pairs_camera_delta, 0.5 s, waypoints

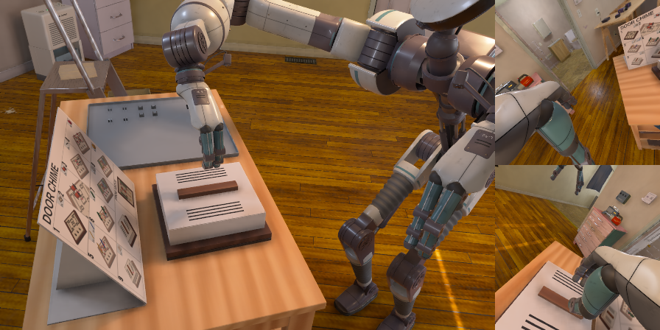R -92 -24 982, -3 82 57, 30 55 -78, 35, tips 22 30 153, 33 85 155, 9 85 154. L 304 89 663, -5 82 57, 72 -37 59, 119, tips 22 14 152, 30 -130 154, 6 -130 154. Base. Camera 732, 5 -82 -57

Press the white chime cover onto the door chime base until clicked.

done
